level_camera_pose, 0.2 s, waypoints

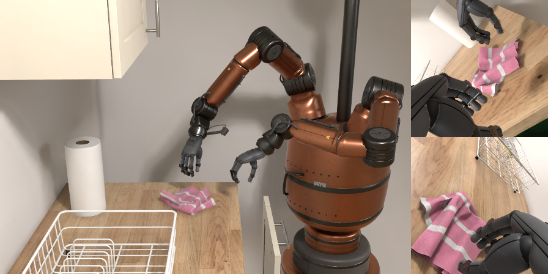R -48 699 1660, 2 100 1, -49 2 -87, 27, tips 13 19 105, 18 59 106, 4 60 105, -10 60 102. L 113 700 1594, -13 99 -3, 97 14 20, 34, tips 12 -16 105, 18 -62 105, 3 -62 105, -10 -63 102. Camera 1694, 0 33 94, 100 1 0
R488675665502600501451502413027t500500500i500500500m500500500r500500500 L528675648487599497597514520034t500500500i500500500m500500500r500500500

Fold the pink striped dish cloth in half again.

R491678671501600499455500411027t500501500i500499500m500499500 Lt500499500
